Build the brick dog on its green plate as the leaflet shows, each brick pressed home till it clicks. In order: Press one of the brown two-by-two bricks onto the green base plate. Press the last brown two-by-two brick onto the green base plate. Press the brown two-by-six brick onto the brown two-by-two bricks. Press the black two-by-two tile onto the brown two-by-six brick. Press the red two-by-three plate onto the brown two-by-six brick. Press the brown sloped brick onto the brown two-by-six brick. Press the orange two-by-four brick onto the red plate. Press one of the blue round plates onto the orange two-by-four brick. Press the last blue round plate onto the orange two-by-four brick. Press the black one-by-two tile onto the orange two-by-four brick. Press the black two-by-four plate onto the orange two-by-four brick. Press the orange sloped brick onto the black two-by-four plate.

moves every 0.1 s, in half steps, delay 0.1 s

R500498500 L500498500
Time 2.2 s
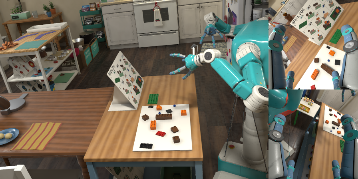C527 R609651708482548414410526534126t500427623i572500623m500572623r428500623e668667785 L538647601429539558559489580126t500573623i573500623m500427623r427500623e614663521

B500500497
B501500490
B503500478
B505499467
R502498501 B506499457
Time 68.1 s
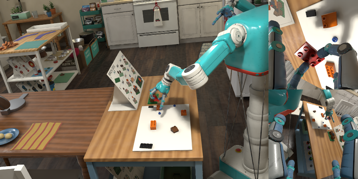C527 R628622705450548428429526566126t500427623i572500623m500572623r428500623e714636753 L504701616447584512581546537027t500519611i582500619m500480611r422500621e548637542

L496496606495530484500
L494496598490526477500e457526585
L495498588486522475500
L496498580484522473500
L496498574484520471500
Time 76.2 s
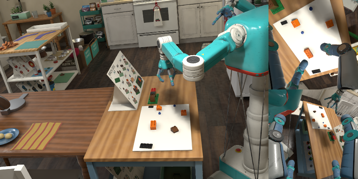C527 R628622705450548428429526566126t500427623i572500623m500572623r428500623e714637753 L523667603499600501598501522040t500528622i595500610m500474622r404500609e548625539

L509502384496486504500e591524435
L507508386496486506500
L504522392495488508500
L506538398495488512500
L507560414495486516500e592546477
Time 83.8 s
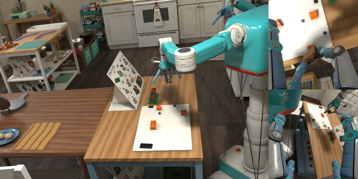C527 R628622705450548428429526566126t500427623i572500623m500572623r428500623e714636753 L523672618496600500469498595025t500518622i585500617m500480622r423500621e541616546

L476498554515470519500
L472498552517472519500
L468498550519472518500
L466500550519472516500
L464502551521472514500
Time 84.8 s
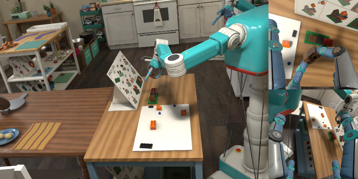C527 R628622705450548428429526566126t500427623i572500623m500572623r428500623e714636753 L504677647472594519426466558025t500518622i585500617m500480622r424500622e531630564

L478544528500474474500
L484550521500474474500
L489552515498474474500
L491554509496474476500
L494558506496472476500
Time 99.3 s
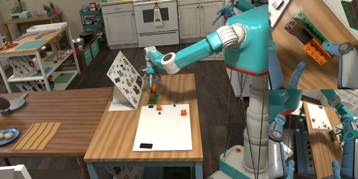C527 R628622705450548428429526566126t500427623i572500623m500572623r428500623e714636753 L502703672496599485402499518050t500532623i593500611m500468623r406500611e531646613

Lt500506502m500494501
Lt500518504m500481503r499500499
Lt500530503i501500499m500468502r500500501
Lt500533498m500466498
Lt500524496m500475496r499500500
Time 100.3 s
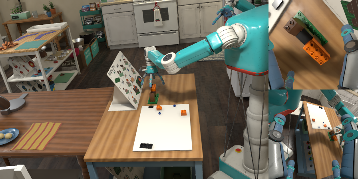C527 R628622705450548428429526566126t500427623i572500623m500572623r428500623e714636753 L502703672496599485402499518126t500574623i596500608m500427623r404500609e531646613

L522492470523510520500t500487500
L522496472524512522500t500490499m500510499
L522498476524512522500t500494500m500510500
L524498474524512524500t500495500m500511500
L524496472524512524500t500495500m500512500
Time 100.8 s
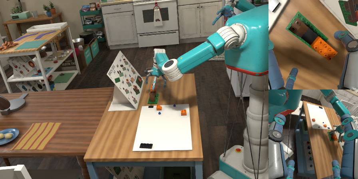C527 R628622705450548428429526566126t500427623i572500623m500572623r428500623e714636753 L507702666478597507406477525103t500558623i596500608m500442623r404500609e530648591

L526498470522512526500t500494500m500511500
L529498466520514526500t500493500m500512497
L535498461516516525500t500492500m500512493
L544498449505518516500t500492500m500512490
L551498442491520507500t500492498m500512490
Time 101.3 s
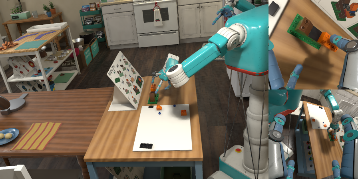C527 R628622705450548427429526566126t500427623i572500623m500572623r428500623e714636753 L515701658458586529418450529075t500549623i596500608m500460621r404500609e534647571

L544498447482520495500t500492496m500511494
L537498457475516484500t500491492m500511497
L533498462474514478500t500489490m500506499
L531498464474514476500t500489492m500505500
L531498464476514478500t500491495m500504500
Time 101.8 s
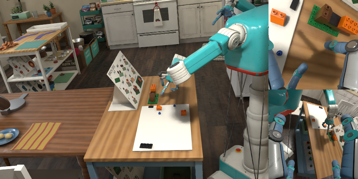C527 R628622705450548428429526566126t500427623i572500623m500572623r428500623e714636753 L526701645469593521422462550045t500534616i596500608m500476611r404500609e534638563

L533498460476516478500t500493498
L542502451479520482500t500495500
L549506444485522489500t500495500
L544514447494520498500t500497500
L533518458500516504500t500495498i498500502m500506497r501500500
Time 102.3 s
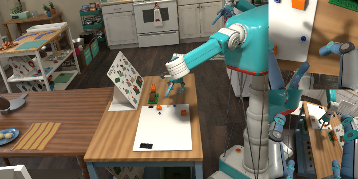C527 R628622705450548428429526566126t500427623i572500623m500572623r428500623e714636753 L537702632487599506428487568030t500523611i596500608m500480611r404500609e533631560

L520512477502510504500t500499499i500500501m500503499r500500499
Lt500496498i497500503m500507496r501500501
Lt500500501i501500499m500497501r498500498
L500498500m500496502r498500498
L496502500500500498500r497500497
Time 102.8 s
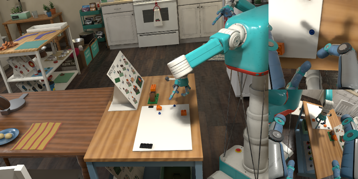C527 R628622705450548428429526566126t500427623i572500623m500572623r428500623e714636753 L542705627486599507434485573020t500518610i594500610m500485609r407500611e535629556

L478522500497500492500r498500498
L458544503491500485500r498500498
L454560502489500481500
L462566503491500481500r496500496
L478556500495500490500
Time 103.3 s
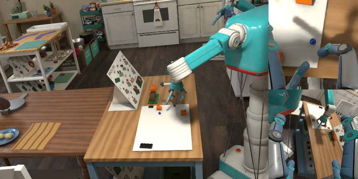C527 R628622705450548428429526566126t500427623i572500623m500572623r428500623e714636753 L535714628495600502433495574026t500519611i595500610m500480611r408500613e535634559

L494542500
L500522500
hold
hold
hold
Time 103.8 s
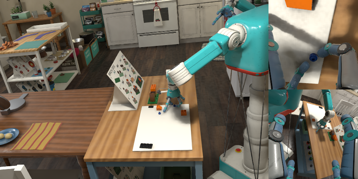C527 R628622705450548428429526566126t500427623i572500623m500572623r428500623e714636753 L532724628500600500432500574026t500520611i595500610m500480611r408500612e536641562

Lt500495500m500505500
hold
Lm500505500
Lt500496500m500505500
Lt500496500m500505500
Lt500496500m500505500
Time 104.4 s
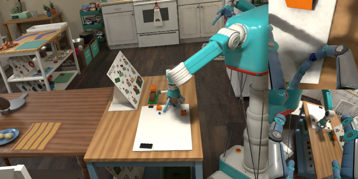C527 R628622705450548428429526566126t500427623i572500623m500572623r428500623e714636753 L532724628500600500432500574016t500514611i595500610m500485611r408500612e536641562

Lt500496500m500506500
Lt500499499m500502498
Lt500497497i500500499m500506495r497500498
Li498500501r499500499
Lt500495497i497500502m500507496r501500501
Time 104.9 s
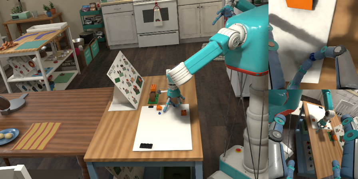C527 R628622705450548428429526566126t500427623i572500623m500572623r428500623e714636753 L532724628500600500432500574011t500512612i594500610m500488612r407500612e536641562

Li497500502m500508495r503500503
Lt500494496i498500501m500509495r505500504
Lt500493496i499500501m500510494
Lt500493495m500511493r505500503
Li500500499r504500503
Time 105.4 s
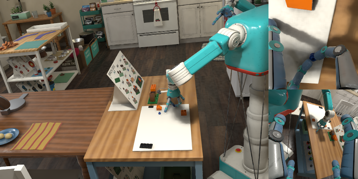C527 R628622705450548428429526566126t500427623i572500623m500572623r428500623e714636753 L532724628500600500432500574010t500512611i586500617m500488612r411500615e536641562

Li499500500r504500503
Li499500501r505500503
Li494500503r502500501
hold
Li496500502r502500501
L500490498i495500503r503500502
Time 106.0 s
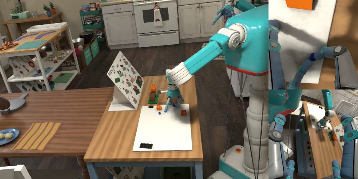C527 R628622705450548428429526566126t500427623i572500623m500572623r428500623e714636753 L532724628500600500432500574010t500512612i583500618m500488612r417500618e536641562

L500470500
L500446502504500504500
L498426506509500515500
L491422517514500525500r499500499
L481434533516500529500
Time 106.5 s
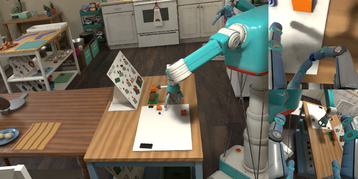C527 R628622705450548428429526566126t500427623i572500623m500572623r428500623e714636753 L531714629495600503433494574010t500512612i578500621m500488612r420500620e534634560

L472452544518500529500
L470470548520500530500r502500501
L472480550522500530500
L470486552522502530500
L465490557518504525500
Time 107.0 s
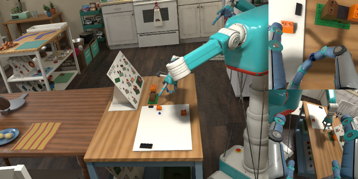C527 R628622705450548428429526566126t500427623i572500623m500572623r428500623e714636753 L524702640468593519438464570010t500512611i578500621m500488612r420500620e534633561

L461494563515508519500
L459496567504510506500
L457498563491508489500
L461496557482506477500
L470496546478506472500
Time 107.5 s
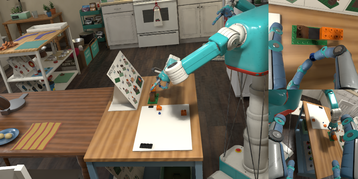C527 R628622705450548428429526566126t500427623i572500623m500572623r428500623e714636753 L513701658461588528447454571010t500512611i578500621m500488612r421500621e532642572

L477496536478504472500
L479496532478504472500
L479496532478504472500
L477496534478504472500
L477496536482504477500
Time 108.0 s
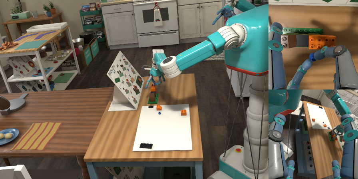C527 R628622705450548428429526566126t500427623i572500623m500572623r428500623e714636753 L506701668486599510442484580010t500512611i578500621m500488612r421500621e528642593

L477498538487504483500
L482504531493504491500
L491512513
L498514502
L500512498
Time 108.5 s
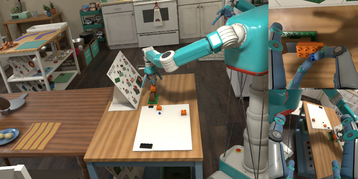C527 R628622705450548428429526566126t500427623i572500623m500572623r428500623e714636753 L501703676501600499444501583010t500512611i578500621m500488612r421500621e529642611

L500506498
hold
hold
hold
hold
L502498498
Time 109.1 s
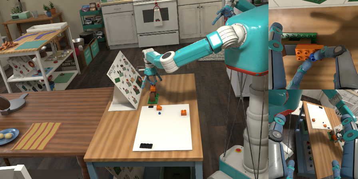C527 R628622705450548428429526566126t500427623i572500623m500572623r428500623e714636753 L501705676500600499444500583010t500512611i578500621m500488612r421500621e529643611

L502506498
L500512500498500500500
L500512500
L502508500500500502500
L502508498
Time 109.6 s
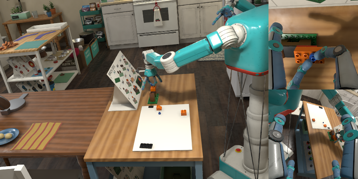C527 R628622705450548428429526566126t500427623i572500623m500572623r428500623e714636753 L501708676500600498444501583010t500512611i578500621m500488612r421500621e530644612

L502508498
L500510498
hold
hold
L502506496
hold
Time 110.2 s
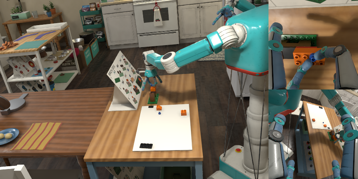C527 R629622705450548428429526566126t500427623i572500623m500572623r428500623e714636753 L501709676499600499443501582011t500512611i578500621m500488611r421500621e530644612

L500506496
L500508494
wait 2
L500498496t500496497m500505497
Lt500500501m500501500
L500500496t500502500m500498500
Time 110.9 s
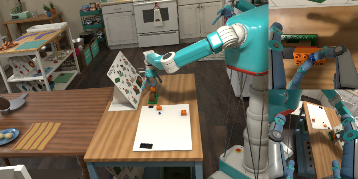C527 R628622705450548428429526566126t500427623i572500623m500572623r428500623e714636753 L501709676499600499444501583011t500512611i578500621m500488611r421500621e530644611

Lt500503500m500497500
Lt500505500m500495500
L500496498t500506500i505500497m500494500r495500497
L502478498i510500494m500495500r490500494
L502462496502500502500t500502500i511500493m500496500r487500491
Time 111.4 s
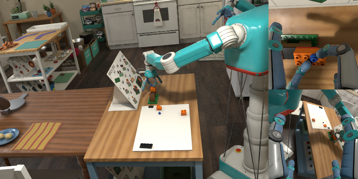C527 R628622705450548428429526566126t500427623i572500623m500572623r428500623e714636753 L501708676499600498444501583023t500519611i581500619m500483611r417500619e529644611

L506466478509500511500i511500493
L513482459517500519500i509500493r493500494
L518492451522500526500i507500494r494500495
L518496453524500530500i505500496
L518498455522500530500
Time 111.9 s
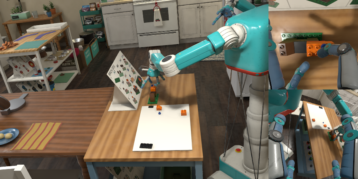C527 R628622705450548428429526566126t500427623i572500623m500572623r428500623e714636753 L503703668483598511445481581025t500519611i594500611m500481611r406500610e528642595

L518498455522500530500
L518498449522498532500
L521498441520496530500
L526498424514492523500
L531498406505490514500
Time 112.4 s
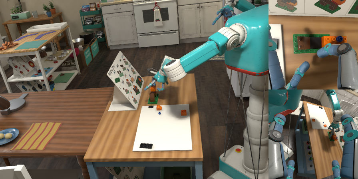C527 R628622705450548427429526566126t500427623i572500623m500572623r428500623e714636753 L508703654457586528452452574025t500519611i596500609m500481611r404500609e531639572

L532498404496488502500
L529498406489488489500
L527500410483488481500
L525502412480490478500
L527508408483492489500
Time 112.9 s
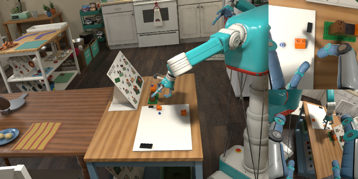C527 R628622705450548428429526566126t500427623i572500623m500572623r428500623e714636753 L516703629459590516442461572025t500519611i596500609m500481611r404500609e535626556

L529512410490494501500
L526522428496496506500
L516530451500498506500
L508522475
L503508492500500502500
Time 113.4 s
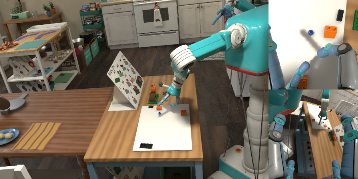C527 R628622705450548428429526566126t500427623i572500623m500572623r428500623e714636753 L522709610458590509440465572025t500519611i596500609m500481611r404500609e538615549

hold
hold
L476506500495500484500t500501500
L454516500493500467500
L446518504493500463500
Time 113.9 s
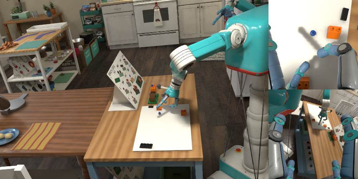C527 R629622705450548428429526566126t500427623i572500623m500572623r428500623e714636753 L519711610465594507437472573025t500519611i596500609m500481611r404500609e538616549

L450520502493500463500
L456528503493500461500
L466536503493500463500
L484542503496500476500
L496538502499502490500
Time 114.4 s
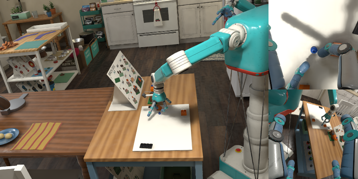C527 R628622705450548428429526566126t500427623i572500623m500572623r428500623e714636753 L507719611498600501432498573026t500520611i596500609m500481611r404500609e534623556

L500522498
L500506498
hold
hold
Lt500496500m500504500
Lt500495500m500505500
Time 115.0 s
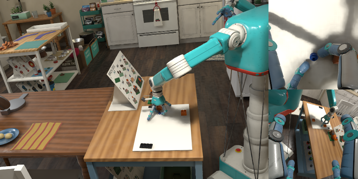C527 R628622705450548428429526566126t500427623i572500623m500572623r428500623e714636753 L507724611500600500433500574026t500520611i596500609m500481611r404500609e534629558

Lt500495500m500505500
Lt500496500m500505500
Lt500496500m500505500
Lt500496500m500505500
Lt500495500m500505500
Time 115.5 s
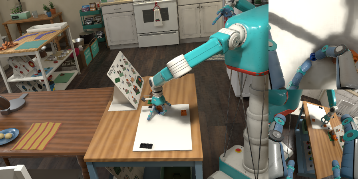C527 R628622705450548428429526566126t500427623i572500623m500572623r428500623e714636753 L507724611500600500433500574013t500513611i596500609m500487611r404500609e534629558

Lt500500499m500501499
Lt500497497m500505496r501500501
Lt500495495i497500503m500509493r505500504
Lt500493495i494500505m500510492
Li494500505m500510493r505500504
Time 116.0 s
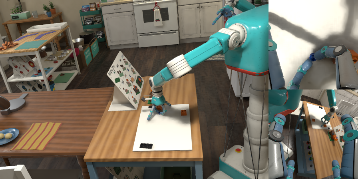C527 R628622705450548428429526566126t500427623i572500623m500572623r428500623e714636753 L507724611500600500433500574011t500512611i596500609m500488611r405500610e534629558

Li494500504r505500504
Li495500504r505500504
Li494500504r506500504
Li494500504r506500504
Li496500503r506500504
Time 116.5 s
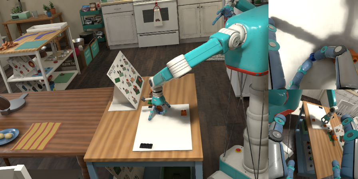C527 R628622705450548428429526566126t500427623i572500623m500572623r428500623e714636753 L507724611500600500433500574010t500512611i587500616m500488611r413500616e534629558

Li496500502r506500503
hold
Li499500501r505500503
Li496500502r506500503
L500496498
L500480498i499500501
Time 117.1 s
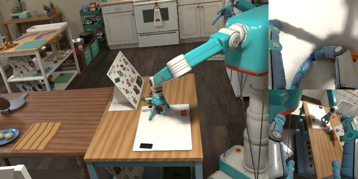C527 R629622705450548428429526566126t500427623i572500623m500572623r428500623e714636753 L507723611500600500433500574010t500512611i583500619m500488611r418500619e534629558

L500462498500500502500i498500501r505500503
L500448500501498512500
L502444502504498524500i500500499r503500501
L503446510507500533500i499500500r501500500
L505454518509500535500i498500501r501500500
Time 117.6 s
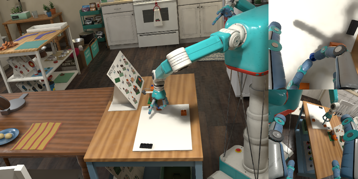C527 R628622705450548428429526566126t500427623i572500623m500572623r428500623e714636753 L507712611488599502433490573010t500512611i580500620m500488611r424500622e534619555

L504464528511500535500i496500502
L501470536511502535500
L500474546513502535500
L501476558518502531500
L500478578516506523500
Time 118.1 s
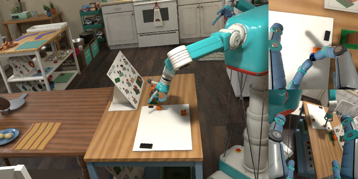C527 R628622705450548428429526566126t500427623i572500623m500572623r428500623e714636753 L507703623454588515443458571010t500512611i576500622m500488611r425500622e535619554

L497484594513512515500e490568531
L496490604506520506500e482560549
L496494604498526500500
L497496590491524487500
L496496572486518477500
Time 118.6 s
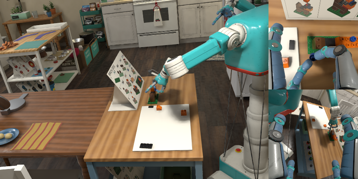C527 R628622705450548428429526566126t500427623i572500623m500572623r428500623e714636753 L506701648454585526456453577010t500512611i576500622m500488611r425500622e532632564

L497496560482516473500
L498496552480514472500
L496496546480512472500
L497496544478512472500
L499496542478512472500
